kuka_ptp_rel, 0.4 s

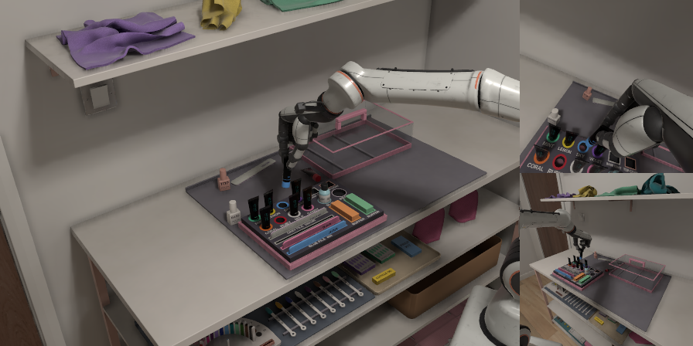R joints 2 -2 101 -27 48 27, 662 -27 178, 16 15 -98, 86 -51 6, 0, tips 21 56 176, 23 79 177, 9 64 89, -14 60 80, -31 59 72. Torso joints 296. Base. Camera 47 1097 931, 45 -72 -52, -86 -51 -5

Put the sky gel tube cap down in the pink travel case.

PTP_REL {A1 0.07, A2 0.64, A3 3.90, A4 0.53, A5 -5.87, A6 2.52}
GRIP(0.4)
